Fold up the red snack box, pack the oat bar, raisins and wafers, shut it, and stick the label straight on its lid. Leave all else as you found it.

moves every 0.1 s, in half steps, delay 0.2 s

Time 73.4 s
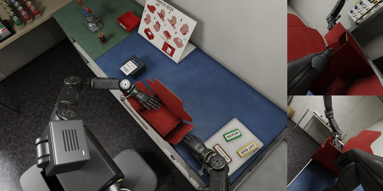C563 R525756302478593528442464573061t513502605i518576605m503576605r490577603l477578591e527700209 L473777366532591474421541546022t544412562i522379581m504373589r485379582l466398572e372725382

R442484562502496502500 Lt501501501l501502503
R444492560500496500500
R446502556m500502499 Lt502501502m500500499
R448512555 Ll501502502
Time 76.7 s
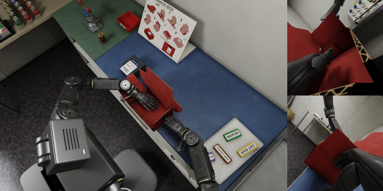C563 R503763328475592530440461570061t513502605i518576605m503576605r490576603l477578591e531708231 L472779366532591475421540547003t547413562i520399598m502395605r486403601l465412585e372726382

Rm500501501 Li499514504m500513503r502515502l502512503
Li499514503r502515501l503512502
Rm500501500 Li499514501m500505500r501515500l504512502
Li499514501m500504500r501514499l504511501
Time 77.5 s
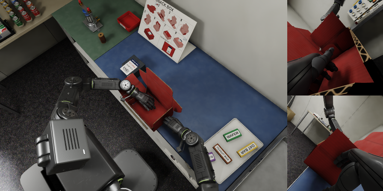C563 R503763328475592530440461570062t513502605i518576605m504576605r490576603l477578591e531708231 L472779366532591475421540547000t547413562i518434606m503420612r489441605l467443592e372726382

R496466484 L496506502504500504500m500505499l500503500
R496458484500504500500 L496510504506500506500m500505499r500503497
R498454488 L494512504506500508500m500504499r501505497
R498456490e504470486 L494512504506500508500m500504498r501508497l501500500
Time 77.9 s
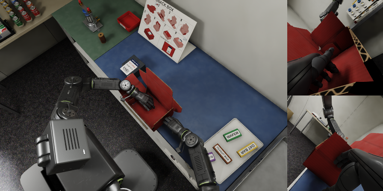C563 R502759326475592530442461571062t513502605i518576605m503576605r490576603l477578591e531705228 L472779366531592477421538548000t546413562i518439605m503426611r489445603l470451592e372725382

R498462492 L494514504m500506498r501509498
R498470494m501501500 L494514504504500506500r501509499
R498480498 Li500500501r501508500
L494516504r500507501
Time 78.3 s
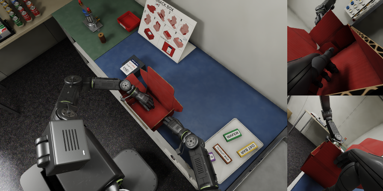C563 R502752324476592531442461572062t513502605i518576605m503577605r490576603l477578591e531701225 L472779367528594480420535549000t546413562i518439605m503427609r490445601l471451592e372724383

Rm500500499 Lm500504499
hold
Lr500503498
Rm500501500 Lr499505497
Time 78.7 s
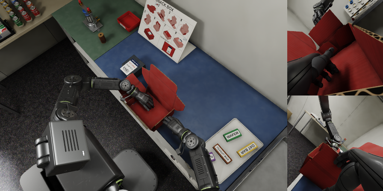C563 R502749324476592531442461572062t513502605i518576605m504577605r490576603l477578591e532699225 L471779367528594481420534550000t546413562i518439606m503431608r490445603l471451592e372724383

Li500500499m500501500r499506497
Lr500508497
Li499501499r501508498
R498500504 Li499502499r501508499
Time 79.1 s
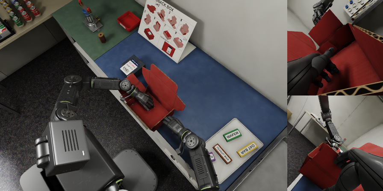C563 R502750324476592531442461572062t513502605i518576605m504576605r490576603l477578591e532699225 L471779367527594481420533550000t546413562i518438606m503432607r489447601l471451592e372724383

Rm500501501 Lr502506501
Lr502506501
Rm499500501
Li501499501m500502499r499497501
Lr498496501
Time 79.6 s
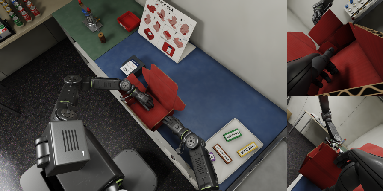C563 R502750324476592531442461572062t513502605i518576605m504577606r490576603l477578591e532699225 L472779367528594481420534550000t546413562i517440604m503433607r490449602l471451592e372724383

L494518500496500504500r497495501
Rm500500499 L496518500490500498500m500503499r497495502
L496518502484500492500m500504499
L496518500484500490500r500498502
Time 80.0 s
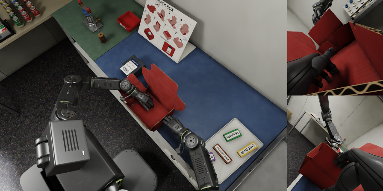C563 R502750324476592531442461572062t513502605i518576605m503577606r490576603l477578591e532699225 L471779368527594481420533550000t546413562i518439605m503432607r489447602l471451592e372724383

Lm500502499r502500502
Rm501501500 Lr504504500
Lr504507498
L494520500r503509496
